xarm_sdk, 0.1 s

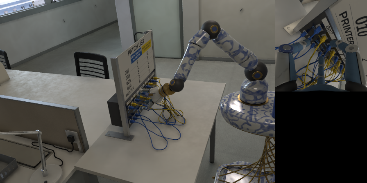R 629 247 199, 84 -3 -54, 24 -88 42, 61, tips 0 -42 146, 30 18 146, -33 19 146. Base. Camera 61 1359 938, 41 -78 -47, -90 -41 -12
arm.set_servo_cartesian([629.2, 247.1, 199.3, 142.4, -46.9, 44.5])
arm.set_gripper_position(365)
arm.move_thumb(0.0, -41.8, 146.2)
arm.move_index(30.5, 17.7, 145.8)
arm.move_middle(-33.4, 19.1, 146.0)
base.move(0.0, 0.0, 0.0)

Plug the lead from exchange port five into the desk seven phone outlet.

arm.set_servo_cartesian([576.0, 248.1, 212.7, 145.3, -44.8, 43.4])
arm.set_gripper_position(480)
arm.move_thumb(0.0, -49.0, 146.8)
arm.move_index(41.7, 24.0, 146.3)
arm.move_middle(-42.2, 23.9, 146.4)
base.move(0.1, 0.0, 0.0)
